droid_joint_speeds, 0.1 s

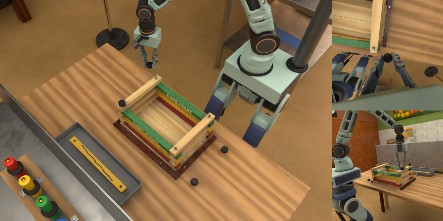R joints 48 23 -4 111 2 47 -77, 311 -351 203, 0 0 -100, 41 -91 1, 28. Torso joints 402. Base. Camera 940 347 1154, -42 -40 -81, -68 73 -1

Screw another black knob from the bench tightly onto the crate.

[0.20, -0.17, 0.43, 0.14, -0.21, 0.02, -1.64, 1.00, 0.000, 0.000, 0.000, 0.00]
